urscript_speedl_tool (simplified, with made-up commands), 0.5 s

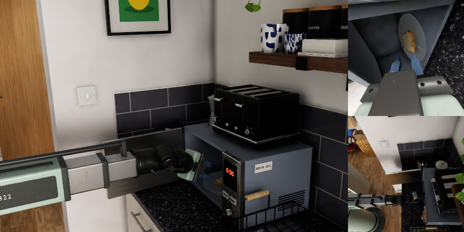R 103 481 1096, 64 48 60, -35 88 -33, 29. Camera 599, -1 25 97, 100 3 0

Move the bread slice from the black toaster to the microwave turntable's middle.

speedl(in_tool([0.000, 0.023, -0.119, -0.15, 0.00, -0.01]), a=5)
rq_move(66)
